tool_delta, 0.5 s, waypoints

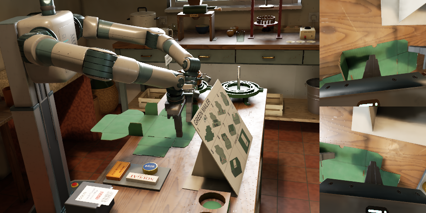R 35 699 1340, 5 99 14, -29 15 -95, 0. L 87 715 1511, -11 92 -37, -27 -38 -88, 0. Base. Camera 747, -3 39 92, 100 7 0

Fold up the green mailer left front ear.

R500556517483499500500 L500498506501500500500 B500500500
